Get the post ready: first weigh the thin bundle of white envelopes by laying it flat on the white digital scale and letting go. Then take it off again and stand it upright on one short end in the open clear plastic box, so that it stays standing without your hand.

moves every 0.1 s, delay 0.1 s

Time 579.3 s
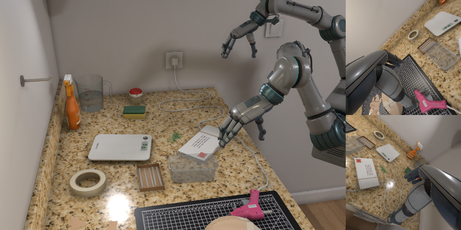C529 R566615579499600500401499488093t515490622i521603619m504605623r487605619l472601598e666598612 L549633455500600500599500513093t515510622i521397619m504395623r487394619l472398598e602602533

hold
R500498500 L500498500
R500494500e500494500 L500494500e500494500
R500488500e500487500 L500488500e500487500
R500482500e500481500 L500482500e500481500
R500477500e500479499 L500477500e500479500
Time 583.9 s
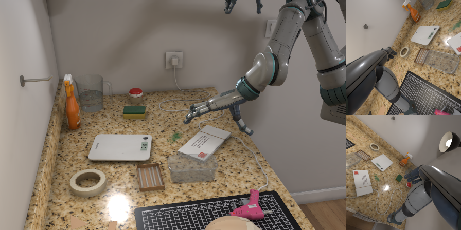C529 R566573579499600500401499488093t515490622i521603619m504605623r487605619l472601598e666556612 L532632458492599488594504465093t515537605i521369599m504368603r487367599l468376577e600557521

L479553547495516507500e501498486
L480547557495514506500e502498489
L485539562496512506500e503497491
L487524561498508507500e505496496
L487507555500502508500e508496503
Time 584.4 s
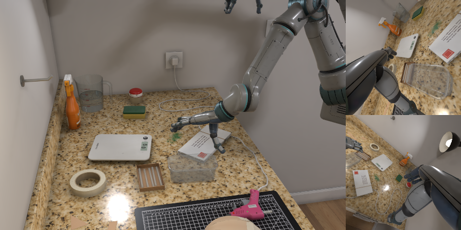C529 R566573579499600500401499488093t515490622i521603619m504605623r487605619l472601598e666556612 L521658487477596484580509441093t515537605i521369599m504368603r487367599l468376577e600555514

L489500551502499508500e509496507
L495500548502498506500e510497507
L501502546501497503500e510497507
L506504542501497501500e509497507
L511506540501498499500e509497507
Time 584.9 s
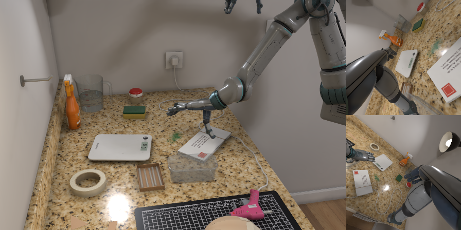C529 R566573579499600500401499488093t515490622i521603619m504605623r487605619l472601598e666556612 L518659514468593484580518443093t515537605i521369599m504368603r487367599l468376577e605553518

L515507536501499497500e508498506
L518508533500499496500e508498505
L519508529500499495500e508498504
L520509526500499495500e507498503
L519508521500500495500e506499502
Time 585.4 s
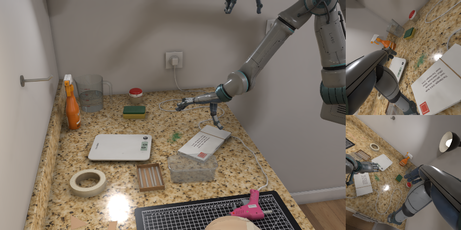C529 R566573579499600500401499488093t515490622i521603619m504605623r487605619l472601598e666556612 L526663531474595483583513445093t515537605i521369599m504368603r487367599l468376577e610552522

L517507517500500495500e505499501
L515506514500500496500e504499501
L511504511500501497500e503499500
L507502507500501498500e501499500
L504502503e500499499
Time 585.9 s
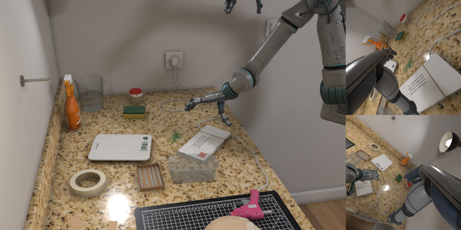C529 R566573579499600500401499488093t515490622i521603619m504605623r487605619l472601598e666556612 L535666540481597483583506445093t515537605i521369599m504368603r487367599l468376577e613552523

L502501501500500499500
hold
hold
L500507500499500498500t500497501i500503503m500503503r500504503l501502503
L500516500498500496500t500494504i500503502m500502501
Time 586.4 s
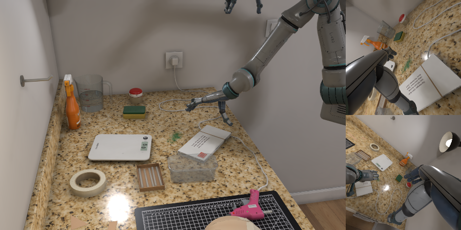C529 R566573579499600500401499488093t515490622i521603619m504605623r487605619l472601598e666556612 L536667541483597482583505445093t515537605i521370599m504368603r487367599l468376577e613552523

L500522500498499495500t500498501i500503503m500503503
L501525501497499495500
L501521501497500495500
L501515500498500496500
L501508500
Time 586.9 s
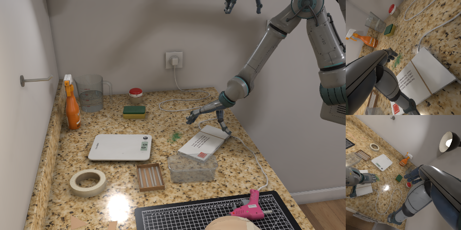C529 R566573579499600500401499488093t515490622i521603619m504605623r487605619l472601598e666556612 L537678541492597478583494445093t515533607i521373603m504372606r487371602l469378579e604556528

hold
hold
hold
L500501500
L500503500
L500505500
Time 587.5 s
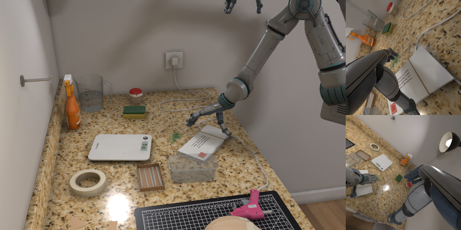C529 R566573579499600500401499488093t515490622i521603619m504605623r487605619l472601598e666556612 L537680541493597477584493445093t515533607i521373603m504372606r487371602l469378579e603557529

L500506500
L500506500
L500506500
L500506500
L500506500
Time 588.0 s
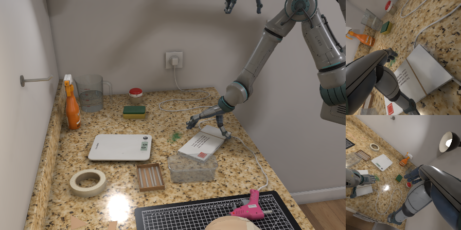C529 R566573579499600500401499488093t515490622i521603619m504605623r487605619l472601598e666556612 L537683541493597477584493445093t515533607i521373603m504372606r487371602l469378579e601559530

L500505500
L500505500
L500506500
L500506500
L500506500
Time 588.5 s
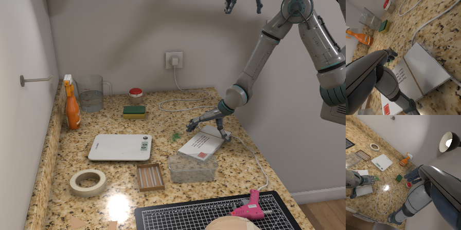C529 R566573579499600500401499488093t515490622i521603619m504605623r487605619l472601598e666556612 L537686541493597477584493445093t515533607i521373603m504372606r487371602l469378579e598561532

L500506500
L500505500
L500505500
L500506500
L500506500
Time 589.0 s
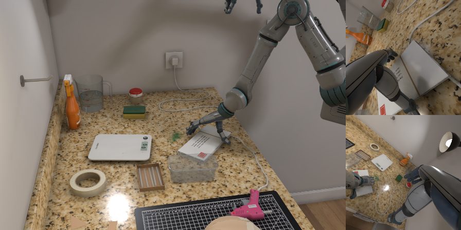C529 R566573579499600500401499488093t515490622i521603619m504605623r487605619l472601598e666556612 L537689541493597477584493445093t515533607i521373603m504372606r487371602l469378579e596563534

L500504500
L500502500
hold
hold
hold
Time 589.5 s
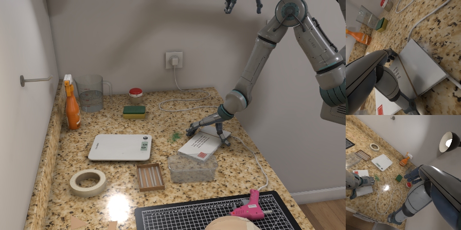C529 R566573579499600500401499488093t515490622i521603619m504605623r487605619l472601598e666556612 L537691541493597477584493445093t515534607i521373603m504372606r487371602l469378579e595564535

hold
L500501500
L500503500500501499500
L499505500
L500500500500500500500
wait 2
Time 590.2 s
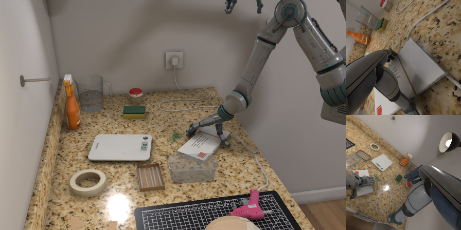C529 R566573579499600500401499488093t515490622i521603619m504605623r487605619l472601598e666556612 L537691541493597478583494445093t515534607i521373602m504371606r487371602l469378579e595565534

hold
hold
hold
L499497500501500501500t500497502i500503503m500502502r500501502l501502503
L499493500502500503500t501493507i500513510m500512510r500511509l503510511
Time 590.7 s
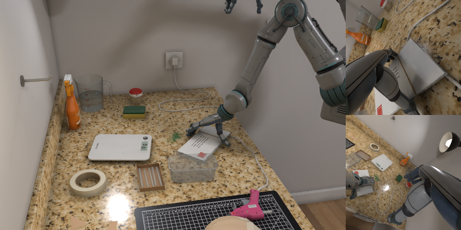C529 R566573579499600500401499488093t515490622i521603619m504605623r487605619l472601598e666556612 L537691541493597478583493445093t515534607i521373602m504371606r487371602l469378579e595565534

L499492500503499504500t500488509i500513510r500512510l503510511
L500494500502499503500t500489507i500513509m500512509r500513509l502510510
L500497499501500502500t500489506i500512508m500513508r500512508l500511509
Lt500494504i500505503m500507504l500507505
Lt500496503i500502500m500498498r500503502l500502502
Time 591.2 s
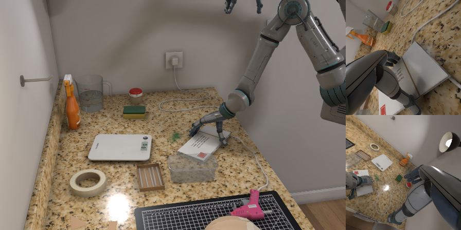C529 R566573579499600500401499488093t515490622i521603619m504605623r487605619l472601598e666556612 L536688541488597481584500446093t515522617i521387615m504387619r487387615l472392594e597563534

L500501500t500501497i500502499
Lt500499500i500509503m500503501r500505502l500504502
Lt500493501
L500500500t500490503i500507503m500506503
Lt500487503i500507503m500504502r500499500l500502502
